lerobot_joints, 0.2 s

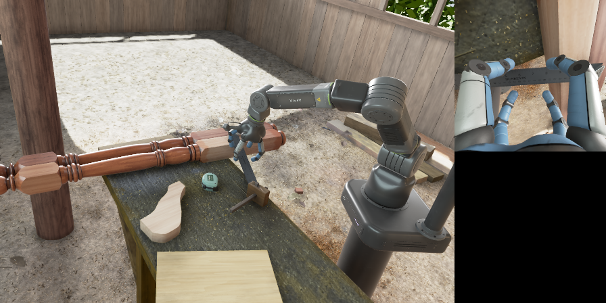R joints -41 43 -71 103 -143 -52 -97, 513 -162 888, 12 -26 -96, -57 -81 15, 76, tips 0 -46 147, 46 0 146, 0 46 146, -46 0 147. Camera 725 1014 1592, -11 -85 -51, -99 6 12
{"j1.pos": -41.5, "j2.pos": 43.1, "j3.pos": -71.5, "j4.pos": 103.4, "j5.pos": -142.8, "j6.pos": -52.4, "j7.pos": -96.6, "grip.pos": 51, "thumb_x.pos": 0.0, "thumb_y.pos": -45.9, "thumb_z.pos": 146.8, "index_x.pos": 46.2, "index_y.pos": -0.3, "index_z.pos": 146.5, "middle_x.pos": -0.1, "middle_y.pos": 46.1, "middle_z.pos": 146.5, "ring_x.pos": -46.2, "ring_y.pos": 0.0, "ring_z.pos": 146.7}

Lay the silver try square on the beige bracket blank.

{"j1.pos": -44.1, "j2.pos": 43.9, "j3.pos": -74.6, "j4.pos": 103.6, "j5.pos": -141.5, "j6.pos": -54.3, "j7.pos": -87.7, "grip.pos": 50, "thumb_x.pos": 0.0, "thumb_y.pos": -46.3, "thumb_z.pos": 146.1, "index_x.pos": 46.7, "index_y.pos": -0.2, "index_z.pos": 147.1, "middle_x.pos": -0.1, "middle_y.pos": 45.8, "middle_z.pos": 146.2, "ring_x.pos": -47.0, "ring_y.pos": 0.1, "ring_z.pos": 146.9}
